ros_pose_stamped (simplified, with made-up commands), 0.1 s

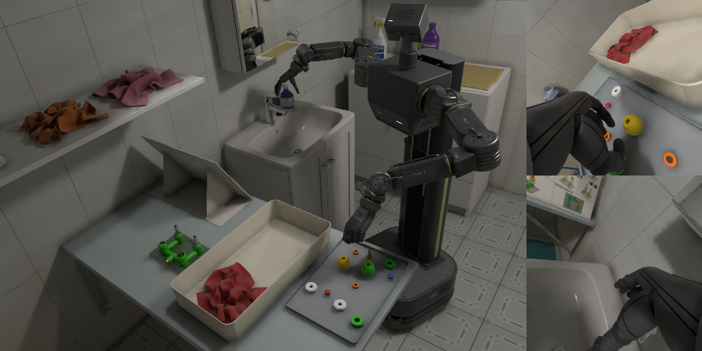R 273 -537 207, 0 0 -100, 90 -43 0, 81, tips 13 -10 103, 18 89 104, 3 90 105, -11 90 102, -24 88 86. L 572 359 97, 0 0 -100, -98 -18 0, 10, tips 15 -23 91, 15 -55 91, 5 -36 62, -8 -33 55, -18 -33 50. Base. Camera 1197 1160 1038, -33 -76 -55, -88 47 -11
right_pose: {position: {x: 0.2727, y: -0.5366, z: 0.2065}, orientation: {x: -0.847, y: -0.532, z: -0.001, w: 0.001}}
right_gripper: {position: 0.0806}
right_thumb: {thumb_x: 0.0126, thumb_y: -0.0104, thumb_z: 0.1033}
right_index: {index_x: 0.0177, index_y: 0.0890, index_z: 0.1043}
right_middle: {middle_x: 0.0033, middle_y: 0.0896, middle_z: 0.1053}
right_ring: {ring_x: -0.0105, ring_y: 0.0899, ring_z: 0.1022}
right_little: {little_x: -0.0237, little_y: 0.0878, little_z: 0.0858}
left_pose: {position: {x: 0.5720, y: 0.3589, z: 0.0973}, orientation: {x: -0.767, y: 0.642, z: 0.000, w: 0.001}}
left_gripper: {position: 0.0099}
left_thumb: {thumb_x: 0.0146, thumb_y: -0.0234, thumb_z: 0.0906}
left_index: {index_x: 0.0146, index_y: -0.0554, index_z: 0.0913}
left_middle: {middle_x: 0.0054, middle_y: -0.0364, middle_z: 0.0622}
left_ring: {ring_x: -0.0079, ring_y: -0.0333, ring_z: 0.0552}
left_little: {little_x: -0.0182, little_y: -0.0330, little_z: 0.0502}
base: {forward: 0.0000, left: 0.0000, turn_left: 0.000}

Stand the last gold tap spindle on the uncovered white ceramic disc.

right_pose: {position: {x: 0.2730, y: -0.5366, z: 0.2064}, orientation: {x: -0.847, y: -0.532, z: 0.000, w: 0.001}}
right_thumb: {thumb_x: 0.0125, thumb_y: -0.0103, thumb_z: 0.1033}
left_pose: {position: {x: 0.5398, y: 0.3668, z: 0.0687}, orientation: {x: -0.772, y: 0.636, z: 0.001, w: 0.000}}
left_thumb: {thumb_x: 0.0147, thumb_y: -0.0234, thumb_z: 0.0906}
left_index: {index_x: 0.0145, index_y: -0.0560, index_z: 0.0911}
left_middle: {middle_x: 0.0054, middle_y: -0.0366, middle_z: 0.0615}
left_ring: {ring_x: -0.0080, ring_y: -0.0335, ring_z: 0.0547}
left_little: {little_x: -0.0181, little_y: -0.0330, little_z: 0.0503}
base: {forward: 0.0001, left: 0.0000, turn_left: 0.000}
